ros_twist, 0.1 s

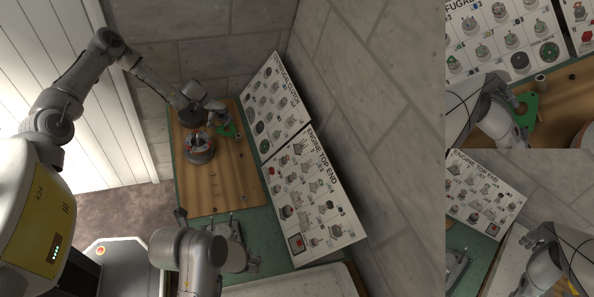R 553 -97 311, 0 0 -100, 100 0 0, 104, tips 9 -10 133, 25 112 135, 7 113 135, -11 113 131. L 576 557 45, 4 -24 -97, -98 -20 1, 24, tips 15 -22 122, 17 -79 124, 7 -47 80, -11 -43 71. Base. Camera 511 -262 1041, 6 57 -82, 100 -7 2

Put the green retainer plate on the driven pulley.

right_twist: {linear: {x: 0.000, y: 0.000, z: 0.000}, angular: {x: 0.00, y: 0.00, z: 0.00}}
right_gripper: {position: 0.104}
right_thumb: {thumb_x: 0.000, thumb_y: 0.000, thumb_z: 0.000}
right_index: {index_x: 0.000, index_y: 0.000, index_z: 0.000}
right_middle: {middle_x: 0.000, middle_y: 0.000, middle_z: 0.000}
right_ring: {ring_x: 0.000, ring_y: 0.000, ring_z: 0.000}
left_twist: {linear: {x: 0.000, y: 0.000, z: 0.000}, angular: {x: 0.00, y: 0.00, z: 0.00}}
left_gripper: {position: 0.024}
left_thumb: {thumb_x: 0.001, thumb_y: 0.011, thumb_z: 0.005}
left_index: {index_x: 0.000, index_y: -0.017, index_z: 0.005}
left_middle: {middle_x: 0.000, middle_y: 0.000, middle_z: 0.000}
left_ring: {ring_x: 0.000, ring_y: 0.000, ring_z: 0.000}
cmd_vel: {linear: {x: 0.000, y: 0.000}, angular: {z: 0.00}}
